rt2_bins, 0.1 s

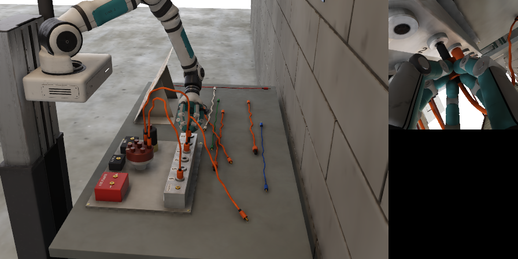R 467 164 122, 0 -77 -64, 0 -64 77, 16, tips 0 -14 145, 13 -5 146, 11 13 146, -11 13 146, -13 -4 146. Base. Camera 643 -1346 832, -9 90 -42, 99 10 0

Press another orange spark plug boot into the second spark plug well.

0 128 128 127 128 128 128 255 128 128 128 128 128 128 128 128 128 128 128 128 128 128 128 128 128 128
